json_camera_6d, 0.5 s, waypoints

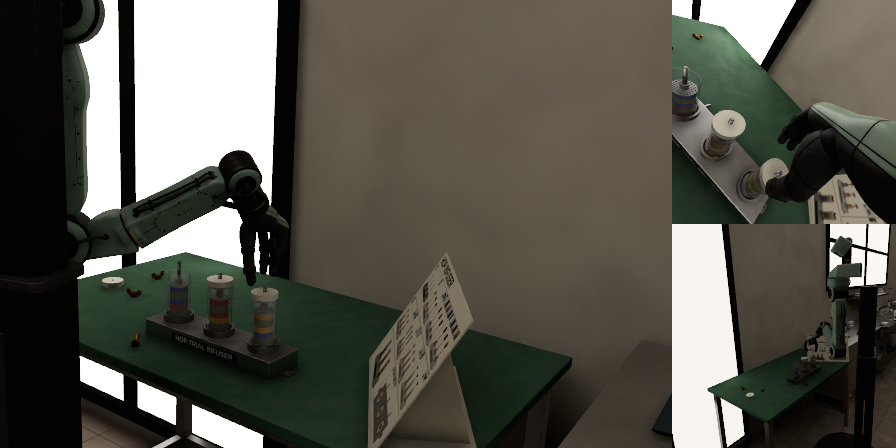R -162 102 1529, -2 97 22, 35 -20 91, 61, tips 19 14 149, 31 94 150, 8 94 151, -13 51 68. Base. Camera 660, 5 -97 -23
{"arm": {"position": [-0.162, 0.102, 1.529], "rotation": [-0.936, -0.096, 0.339, 0.352, -0.201, 0.914], "gripper": 0.061, "thumb": [0.019, 0.014, 0.149], "index": [0.031, 0.094, 0.150], "middle": [0.008, 0.094, 0.151], "ring": [-0.013, 0.051, 0.068]}, "base": [0.000, 0.000, 0.000]}

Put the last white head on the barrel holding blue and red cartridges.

{"arm": {"position": [-0.293, 0.045, 1.653], "rotation": [-0.974, -0.083, 0.209, 0.223, -0.217, 0.950], "gripper": 0.089, "thumb": [0.020, 0.001, 0.149], "index": [0.031, 0.110, 0.150], "middle": [0.008, 0.111, 0.150], "ring": [-0.013, 0.049, 0.080]}, "base": [0.000, 0.000, 0.000]}
